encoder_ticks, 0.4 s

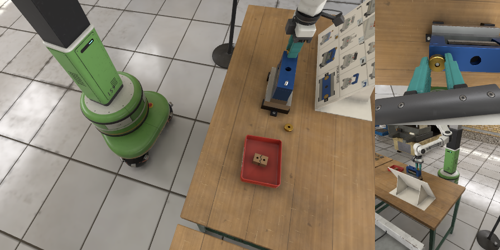R joints -61 78 100 75 -81 -78 143, 836 178 982, 0 0 -100, 35 -94 0, 28. Torso joints 568. Base. Camera 811 -501 1561, -28 40 -87, 90 43 -8
1358,2934,3188,2906,1130,1166,3674,28,568,0,0,2048

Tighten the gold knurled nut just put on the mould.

1355,2939,3193,2912,1130,1176,3756,43,568,0,0,2048
